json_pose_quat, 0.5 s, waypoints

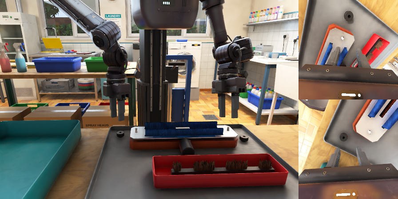R 303 -309 98, 9 -4 -100, 95 31 8, 42. L 471 41 114, 30 -12 -95, 95 8 29, 42. Base. Camera 945 -440 366, -88 35 -31, 37 93 0
{"right": {"position": [0.303, -0.309, 0.098], "rotation": [0.047, 0.589, 0.806, 0.012], "gripper": 0.042}, "left": {"position": [0.471, 0.041, 0.114], "rotation": [0.152, 0.677, 0.718, 0.060], "gripper": 0.042}, "base": [0.000, 0.000, 0.000]}

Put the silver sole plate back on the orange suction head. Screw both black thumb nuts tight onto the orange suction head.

{"right": {"position": [0.292, -0.300, 0.078], "rotation": [0.002, 0.586, 0.810, 0.002]}, "left": {"position": [0.486, 0.098, 0.098], "rotation": [0.042, 0.335, 0.941, -0.001]}}
